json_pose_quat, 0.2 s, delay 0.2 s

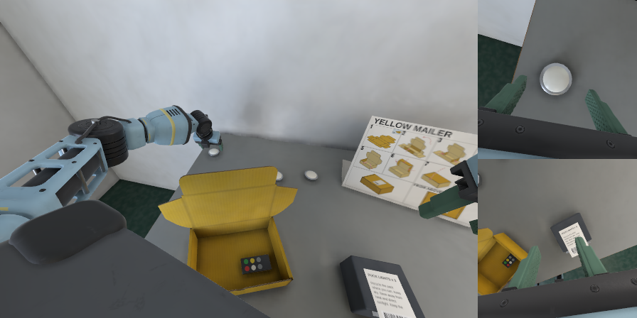R 424 -210 324, 20 0 -98, 0 -100 0, 52. L 688 431 60, 41 12 -91, 27 -96 0, 88. Base. Head 26 42. Camera 173 36 554, 67 32 -67, 43 -90 0
{"right": {"position": [0.424, -0.210, 0.324], "rotation": [0.000, 0.995, 0.002, 0.103], "gripper": 0.052}, "left": {"position": [0.688, 0.431, 0.060], "rotation": [0.031, -0.967, -0.135, -0.214], "gripper": 0.088}, "base": [0.000, 0.000, 0.000], "head": [0.446, 0.734]}

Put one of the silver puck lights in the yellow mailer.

{"right": {"position": [0.423, -0.210, 0.324]}, "left": {"position": [0.698, 0.435, 0.021], "rotation": [0.032, -0.967, -0.134, -0.216]}, "head": [0.444, 0.734]}
